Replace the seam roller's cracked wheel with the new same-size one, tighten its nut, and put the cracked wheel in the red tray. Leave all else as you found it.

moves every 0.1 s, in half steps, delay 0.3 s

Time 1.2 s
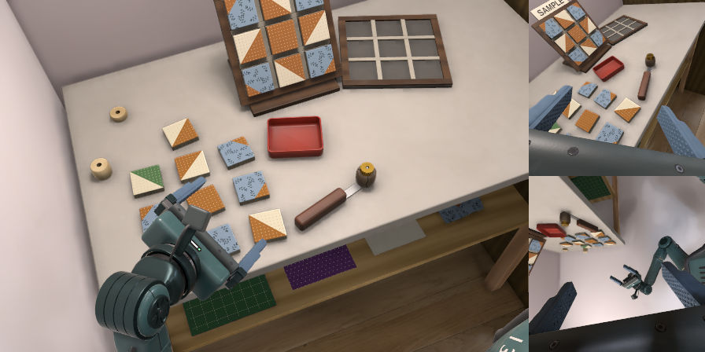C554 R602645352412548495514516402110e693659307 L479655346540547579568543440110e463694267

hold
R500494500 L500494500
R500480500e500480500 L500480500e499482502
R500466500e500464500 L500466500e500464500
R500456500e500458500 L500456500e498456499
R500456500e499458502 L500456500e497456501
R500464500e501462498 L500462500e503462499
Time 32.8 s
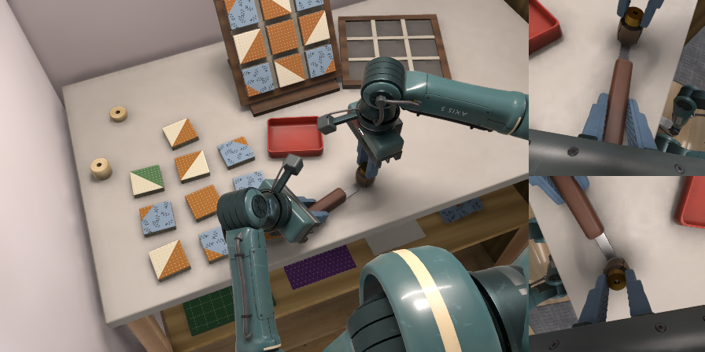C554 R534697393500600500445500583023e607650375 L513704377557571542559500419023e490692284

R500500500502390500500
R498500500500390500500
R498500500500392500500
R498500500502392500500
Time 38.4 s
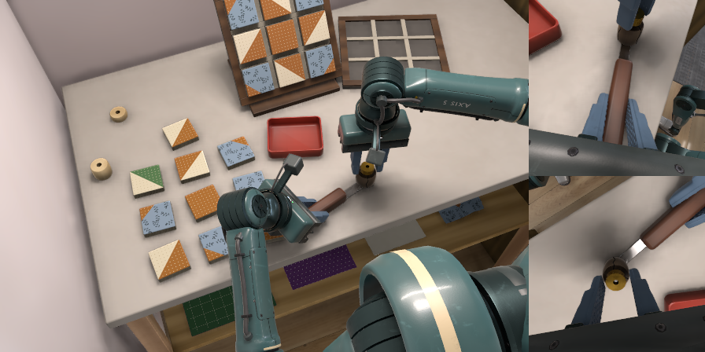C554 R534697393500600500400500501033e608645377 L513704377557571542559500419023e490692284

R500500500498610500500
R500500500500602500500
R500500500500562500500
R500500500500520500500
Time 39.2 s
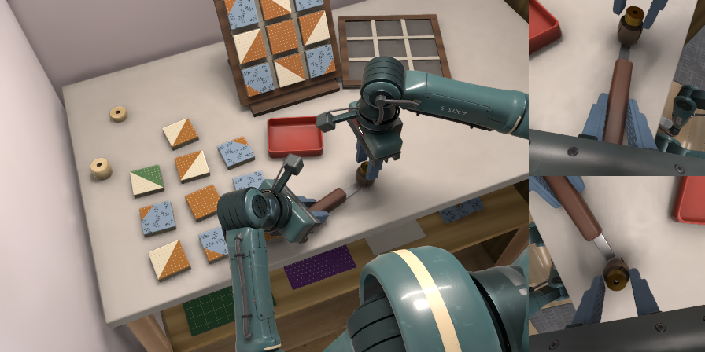C554 R534697394500600500466500594033e606651374 L513704377557571542559500419023e490692284

hold
R500500500500492500500
R500500500500454500500
R500500500500412500500
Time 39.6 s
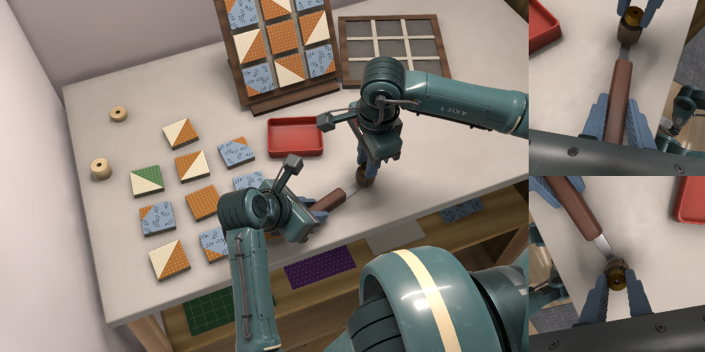C554 R534697393500600500467500594023e606651374 L513704377557571542559500419023e490692284

R500500500502394500500
R500500500502392500500
R500500500502390500500
R500500500502390500500e501492504
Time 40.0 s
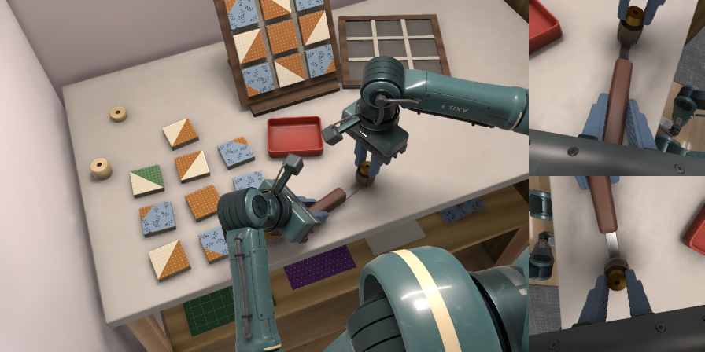C554 R534697393500600500429500570023e607650375 L513704377557571542559500420023e490692284

R500500500502392500500
R498500500502392500500
R498500500502390500500
R498500500500390500500
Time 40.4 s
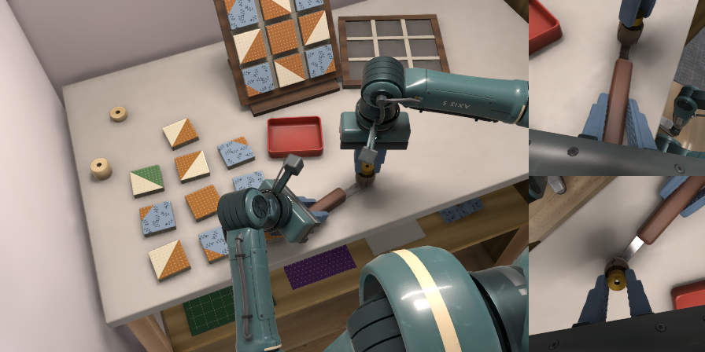C554 R534697393500600500401500484023e608646377 L513704377557571542559500420023e490692284

R498500500500390502500
R498500500502390502500
R498500500502392502500
R498500500500392502500
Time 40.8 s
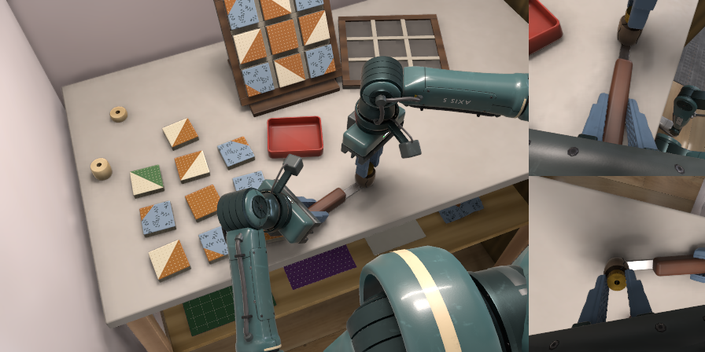C554 R534696394501600500438500422023e608643378 L512704377557571542560500420023e490692284

R496500499500390502500
R497500497500390502500
R497500497500390502500e500498500
R498500498500390502500 Le507504504
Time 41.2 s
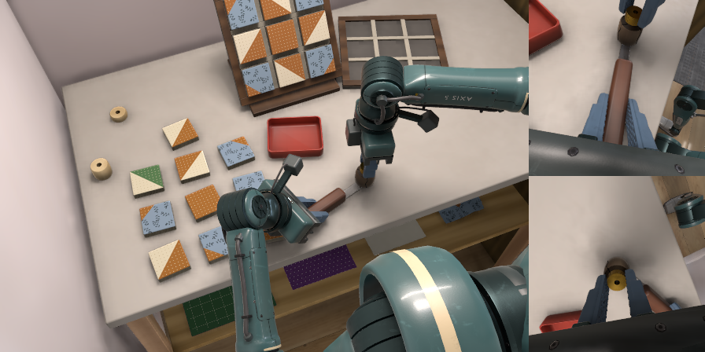C554 R534696394500600500516500401023e608640379 L512704377557571542559500420023e490692284

R498498498500392502500
R498498498500390502500
R497496497500390502500
R497494497500390502500
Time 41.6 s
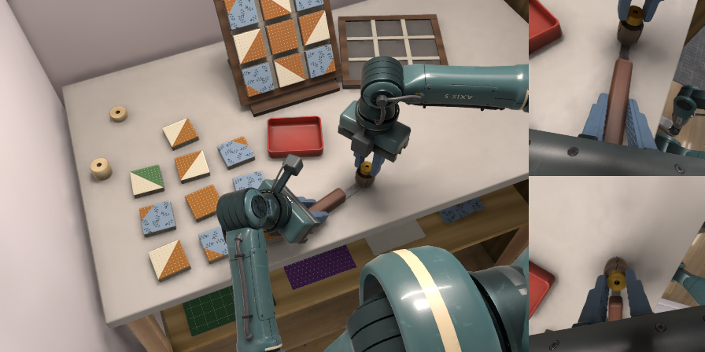C554 R534696394500600500584500446023e608638379 L512704376557571542559500419023e491692284

R498494498500390500500
R498496498500392500500
R498496500500390500500
R498496500500398500500
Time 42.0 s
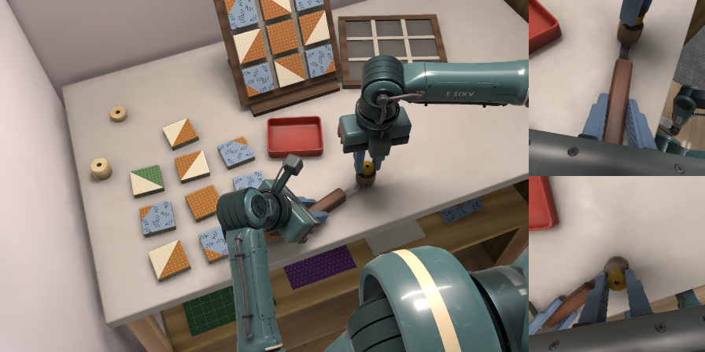C554 R534696394500600500593500537023e608635380 L513704376557571542559500419023e491693285

R500496498500438500500
R500498498
R500500500500496500500
hold
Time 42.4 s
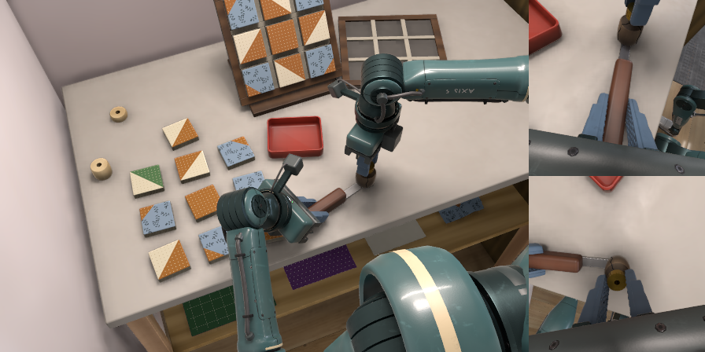C554 R534695394500600500551500586023e608634380 L513704377557571542559500419023e491693285

hold
R502486500
R504472501500502500500 L500500500500500500533
R511466505500504500500
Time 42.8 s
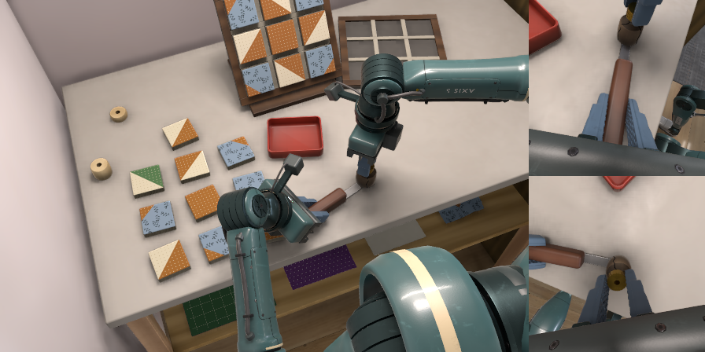C554 R534695393500600500547500588023e608634380 L513704377557571542559500419023e491693285

R523468507500506500500 L500498500
R548480515500510500500 L500486500
R571492522500514500500e574504519 L502468502500498500500
R584498525500516500500 L512450509
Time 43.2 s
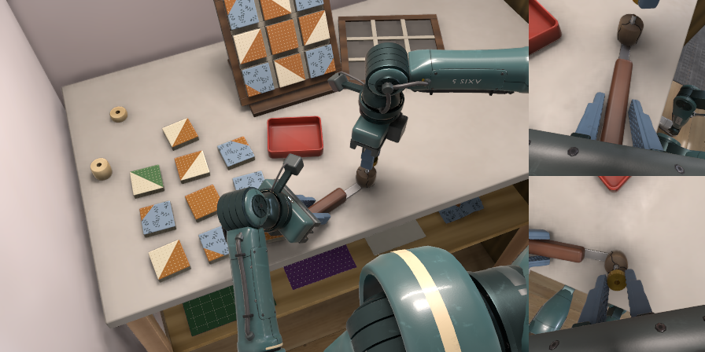C554 R536689394500600500549500587023e609631381 L513704377557571542559500419037e491693285

R590500527498518500500 L526442520500498502500
R584500525498518500500 L549460536500496502500
R575500523500516500500 L569482549
R556500517500512498500 L570494553498498500500
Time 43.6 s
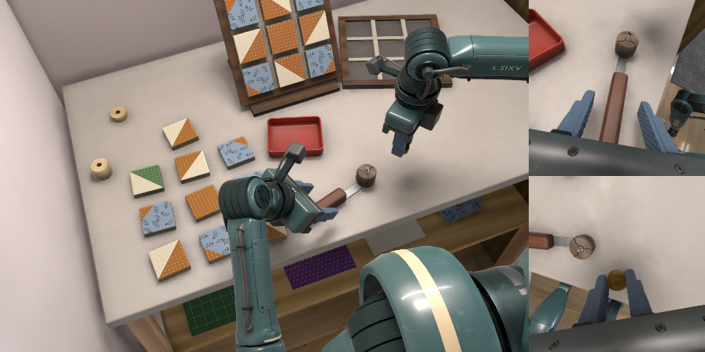C554 R552687399499600500558500581023e624631385 L515696378556571542560500420056e490692288

R535500510500508498500 L563498547
R516500504 L548500533500498500500
L530500521
L514500511
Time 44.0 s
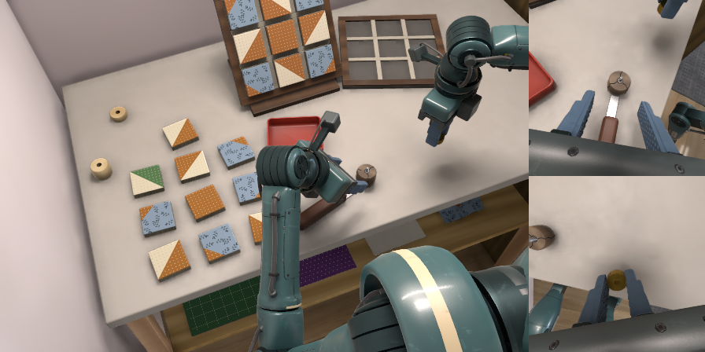C554 R566687403500600500567500574023e639631386 L529691388555572542561500421056e494693300

hold
hold
hold
hold
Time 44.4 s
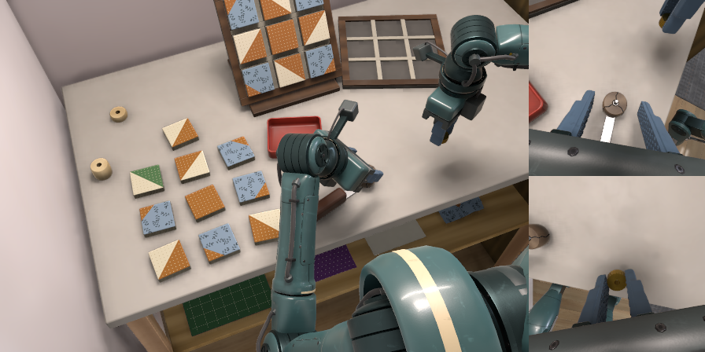C554 R567687403500600500567500574023e641631386 L534691393555572543562500421056e498693306

hold
L498500498
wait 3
L511510507500500500497
L520522513
L514534511500500502495
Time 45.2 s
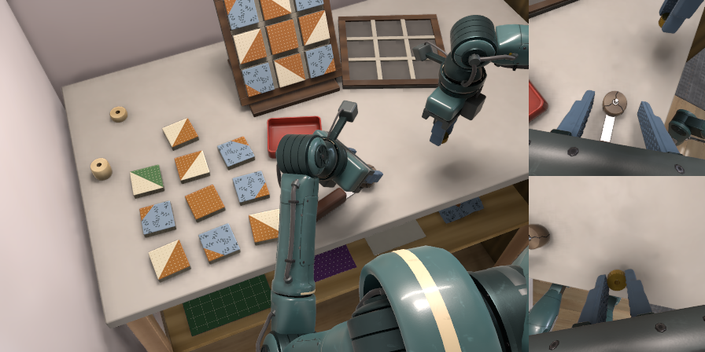C554 R567687403500600500567500574023e641631386 L534691392555572543562500422056e497693306

L505542503
L500540500
L498534500
L500518500
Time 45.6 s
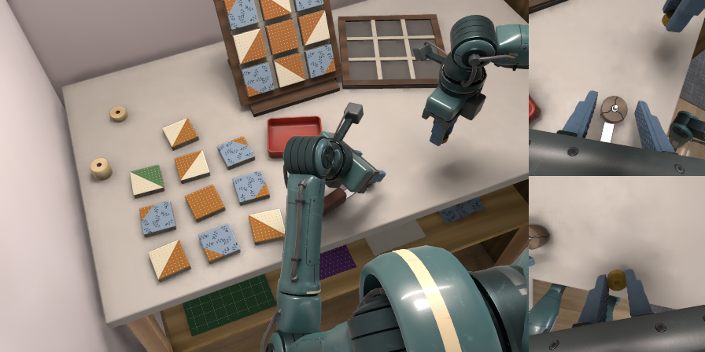C554 R567687403500600500567500574023e641631386 L537697394554572543562500421048e500694305

hold
hold
L500500500500500500460
L500500500500500500460
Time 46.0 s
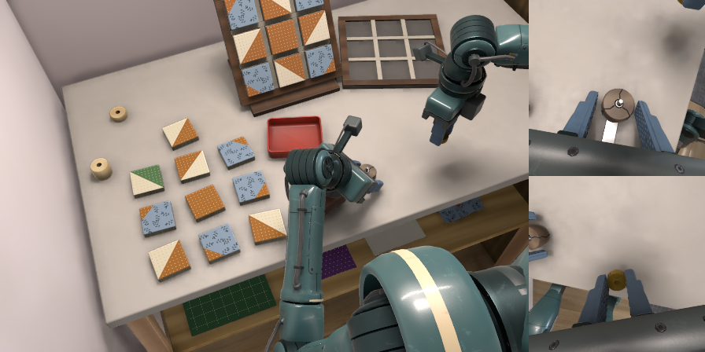C554 R567687403500600500567500574023e641631386 L537703394554572543562500421048e500695303

L500500500500500500460
L500500500500500500464
hold
hold
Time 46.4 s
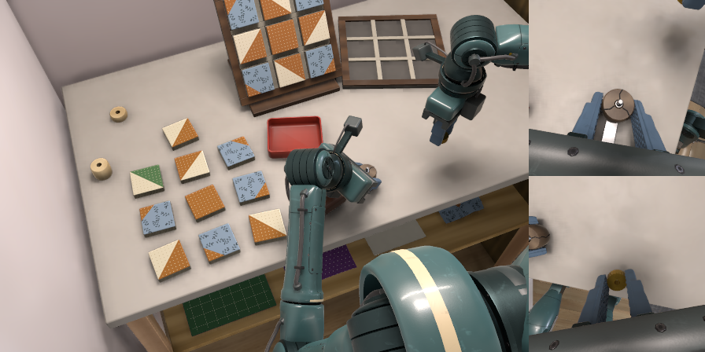C554 R567687403500600500567500574023e641631386 L537703394554572543562500421036e500695303

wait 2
L500484500
L500466500
L500452500
L498446502500498500500
L483448512500488500500
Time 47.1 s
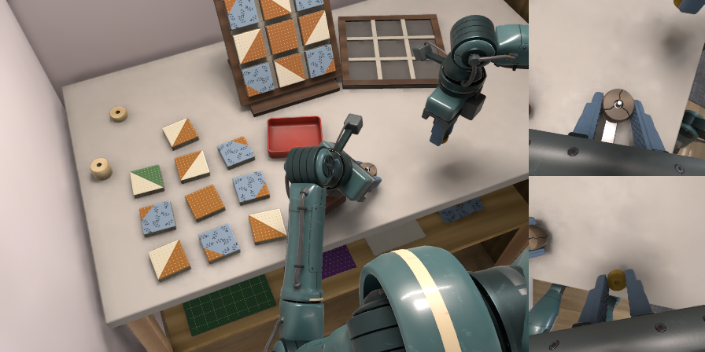C554 R567687403500600500567500574023e641631386 L537700394554572543562500421035e500695303

L465456529500480498500
L444478549500476498500
L424502563500474500500
L415514567502472500500
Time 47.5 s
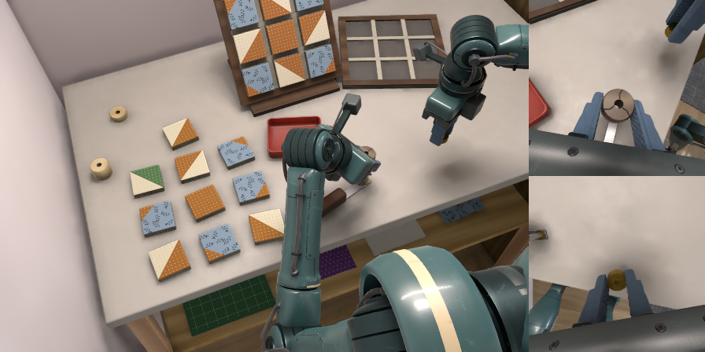C554 R567687403500600500567500574023e641631386 L534689396551572546567500425035e499693309

L417514567502474500500
L420514564500476502500
L427512557500476502500
L445510543502482500500
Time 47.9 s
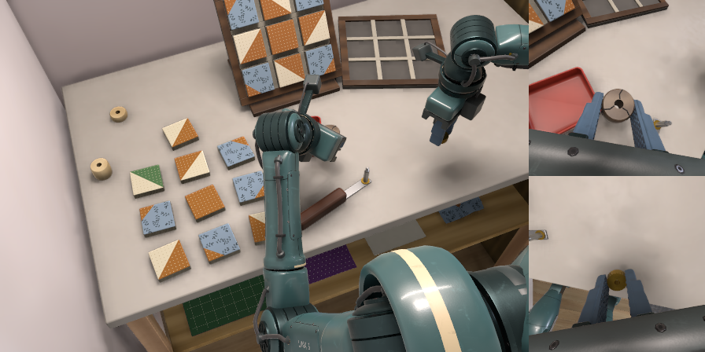C554 R567687403500600500567500574023e641631386 L518690410542572556580500440035e497690315

L465506527502488500500
L483502512
hold
hold
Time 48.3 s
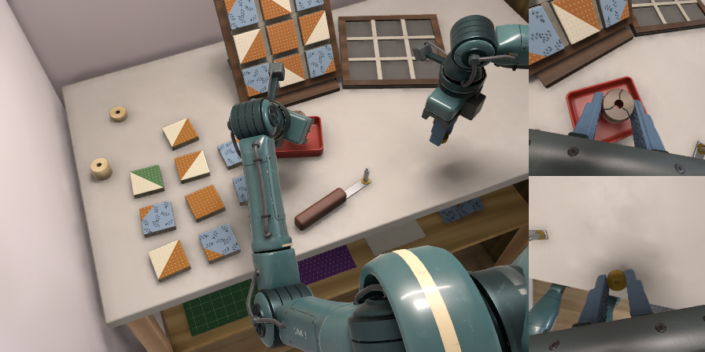C554 R567687403500600500567500574023e641631386 L503692422533572561588500453035e495686321

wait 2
L506516501
L510530502
L508536502e503506488
L504536501
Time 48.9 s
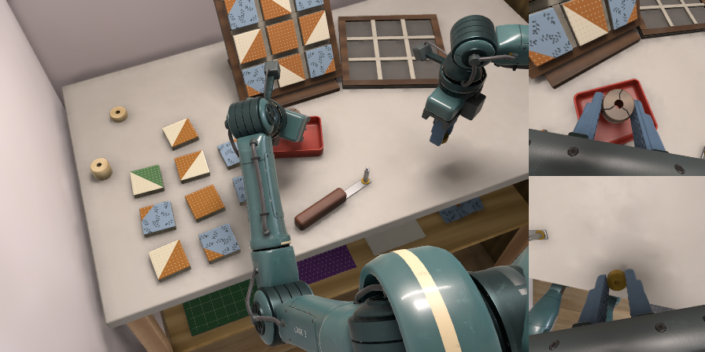C554 R567687403500600500567500574023e641631386 L503692422532572562589500454035e495686322

L500534500
L500530500500500500511
L500516500
hold
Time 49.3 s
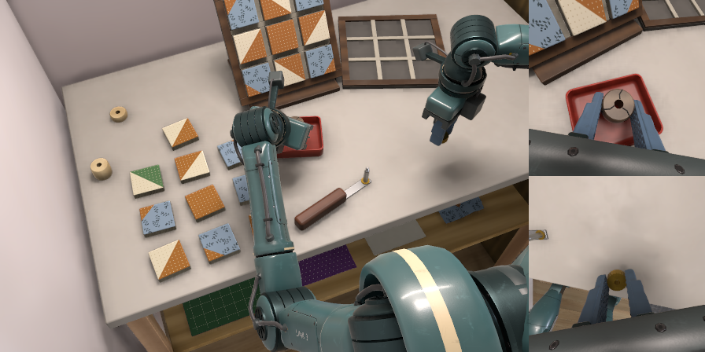C554 R567687403500600500567500574023e641631386 L504699422532572562589500454035e496687319

hold
hold
hold
L500484500
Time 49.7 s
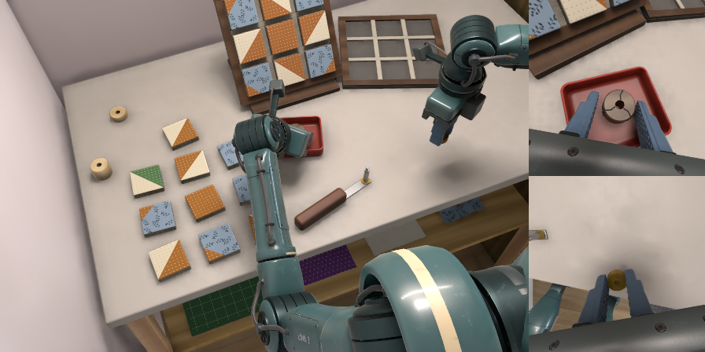C554 R567687403500600500567500574023e641631386 L504703422532572562589500454046e497688318

L500464500500498500500
L496442501498488500500
L485430501496478499512
L452446495494468499500e502494517
L417470487494462499500e519500515
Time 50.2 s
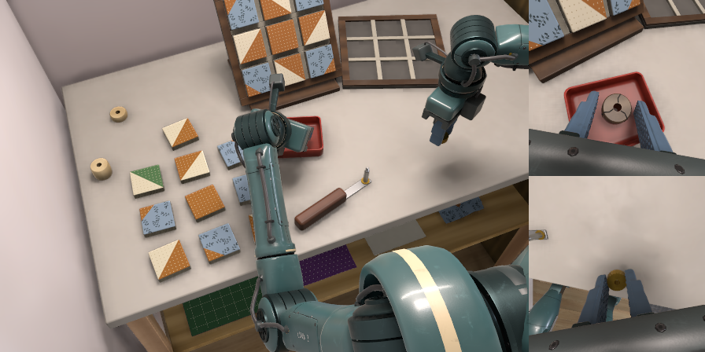C554 R567687403500600500567500574023e641631386 L504696422530572563590500457046e497687320

L399488483494462499500e535504518
L395498484494462501500e529500519
L395502484494462501500e523494524
L395502482494462501500e522488530
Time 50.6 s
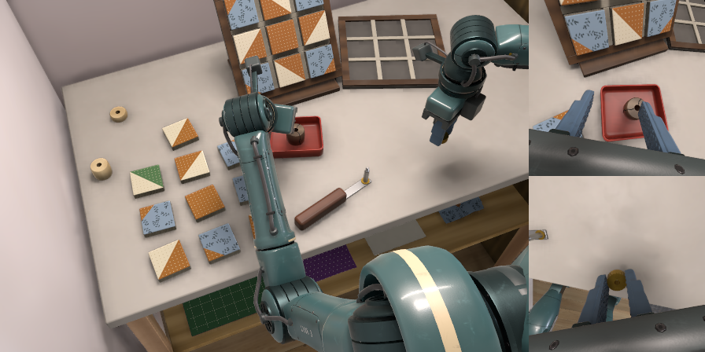C554 R567687403500600500567500574023e641631386 L491688421515574565598498479058e498686323

L396502480494462501500e515484532
L393500482494460501500e505480532
L395502482494462499500e500474535
L395502482494462501500e495468538
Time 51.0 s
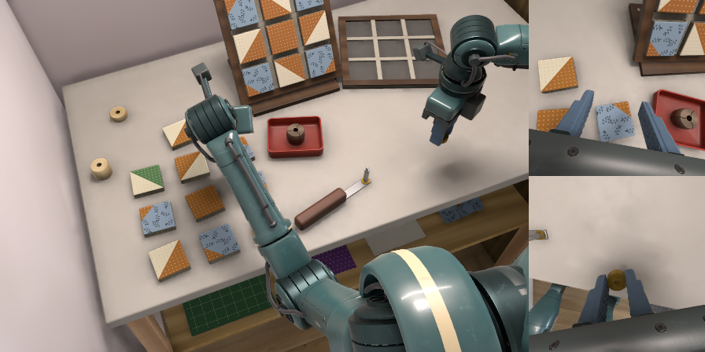C554 R567687403500600500567500574023e641631386 L464688416494577563599497512058e505684330

L396500480494462501500e490464537
L396500480494462501500e483460537
L394500480494460501500e479454538
L396502480494462501500e477446540
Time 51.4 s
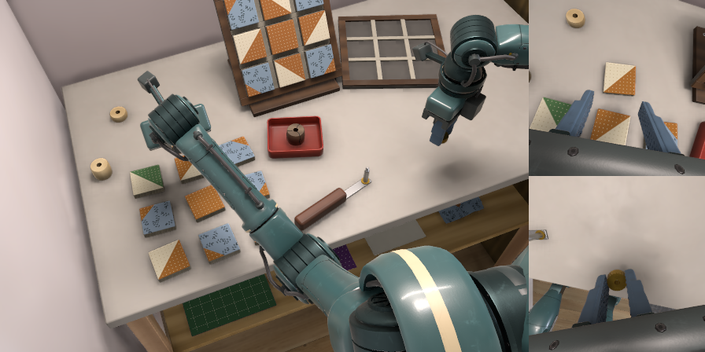C554 R567687403500600500567500574023e641631386 L444688413479580556593497538058e504679336

L404508482496470501500e469450528
L417516485498478502500
L437516490498488502500
L461514493500494502500
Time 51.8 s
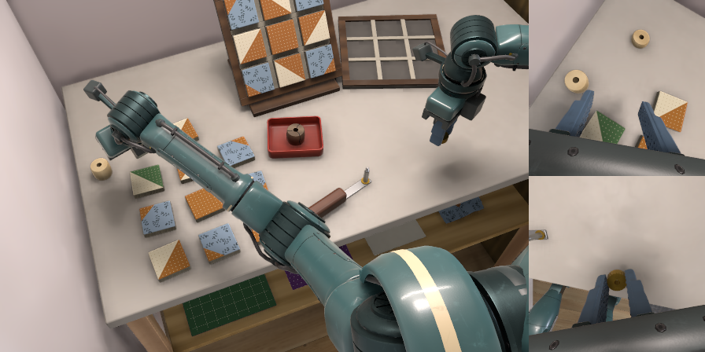C554 R567687403500600500567500574023e641631386 L421688408466583545578499562058e499669345

L482506498
hold
L498500500
hold
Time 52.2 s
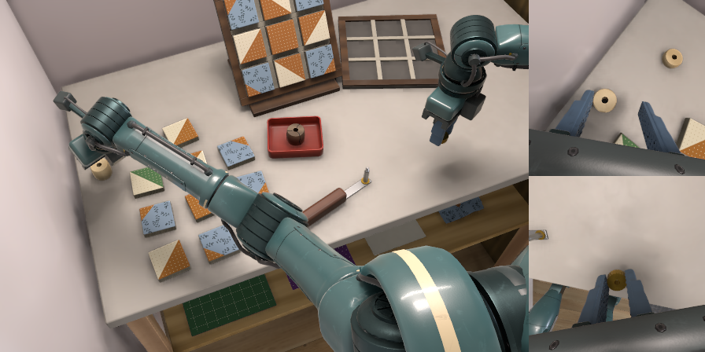C554 R567687403500600500567500574023e641631386 L409692406462583541573500569058e492663345

L498500500
L490504498
L482510496500500500496
L482526496
L488540499500500500494
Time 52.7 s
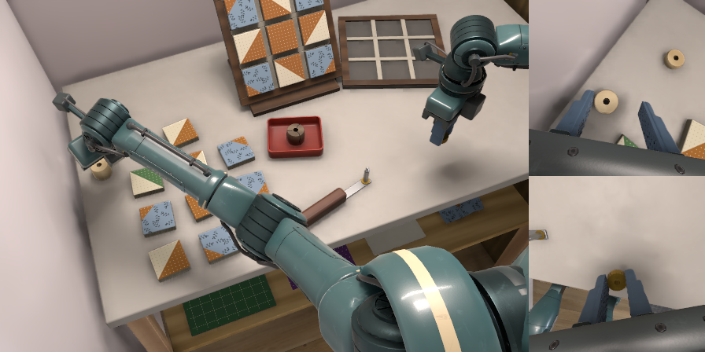C554 R567687403500600500567500574023e641631386 L408692406461583541573500569058e491663345

L494540499
L498532500
L500528500
L500524500
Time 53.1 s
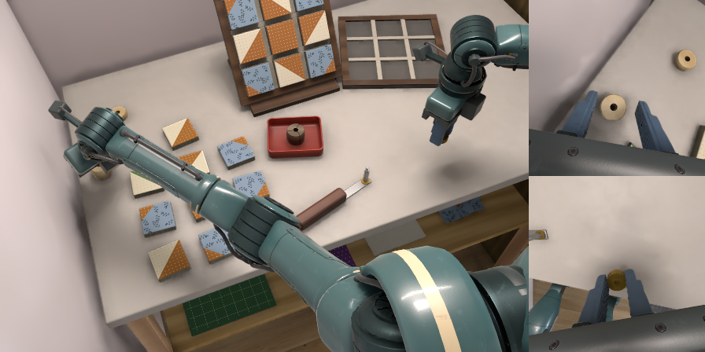C554 R567687403500600500567500574023e641631386 L405699406461583540573500569048e488664343

L500514500
hold
hold
L502498500500500500460
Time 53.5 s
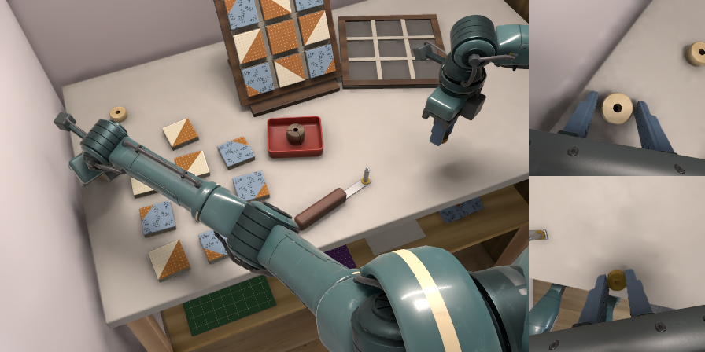C554 R567687403500600500567500574023e641631386 L404704406461583540573500569048e488665342

L500500500500500500460
L500500500500500500460
L500500500500500500460
hold
hold
